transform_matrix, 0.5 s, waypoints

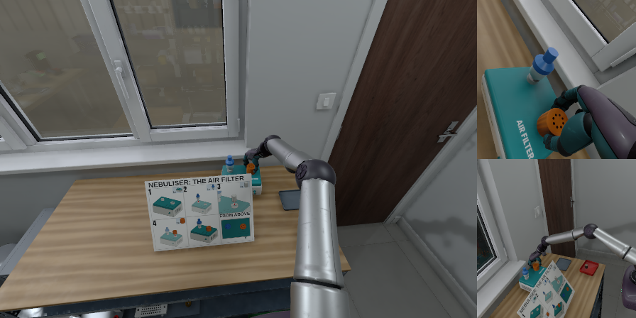R 798 -11 980, -1 0 -100, 85 52 -1, 41, tips 15 18 124, 24 73 125, 6 74 125, -10 40 65, -21 39 58. Base. Camera 29 143 1693, 76 -9 -64, -11 -99 0
matrix: -0.522 0.853 -0.012 0.798 0.853 0.522 0.000 -0.011 0.007 -0.011 -1.000 0.980; gripper: 0.041; thumb: 0.015 0.018 0.124; index: 0.024 0.073 0.125; middle: 0.006 0.074 0.125; ring: -0.010 0.040 0.065; little: -0.021 0.039 0.058
base: 0.000 0.000 0.000

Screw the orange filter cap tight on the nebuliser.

matrix: 0.456 0.890 -0.008 0.796 0.890 -0.456 0.000 -0.012 -0.003 -0.007 -1.000 0.979; gripper: 0.024; thumb: 0.018 0.047 0.116; index: 0.023 0.058 0.122; middle: 0.006 0.058 0.120; ring: -0.010 0.040 0.059; little: -0.020 0.039 0.055
base: -0.001 0.000 0.000
